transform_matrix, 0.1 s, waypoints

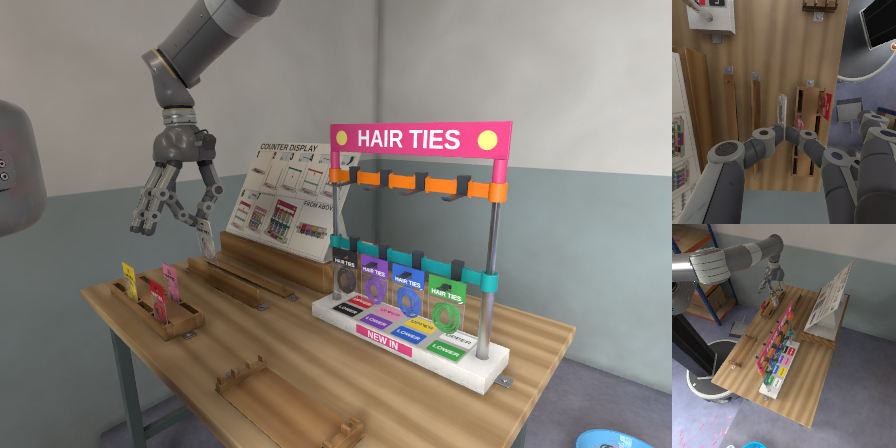R 594 125 205, -4 -9 -100, -88 48 -1, 0, tips 0 -11 175, 30 103 173, 0 9 177, -30 102 174. Base. Camera -41 -343 375, 93 26 -25, 26 -96 -1
matrix: -0.474 -0.880 -0.036 0.594 -0.876 0.475 -0.086 0.125 0.093 -0.009 -0.996 0.205; gripper: 0.000; thumb: 0.000 -0.011 0.175; index: 0.030 0.103 0.173; middle: 0.000 0.009 0.177; ring: -0.030 0.102 0.174
base: 0.000 0.000 0.000

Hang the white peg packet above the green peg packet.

matrix: -0.485 -0.874 0.000 0.574 -0.869 0.482 -0.112 0.051 0.098 -0.054 -0.994 0.220; thumb: 0.000 -0.001 0.170; index: 0.030 0.102 0.173; middle: 0.000 -0.007 0.170; ring: -0.030 0.102 0.173
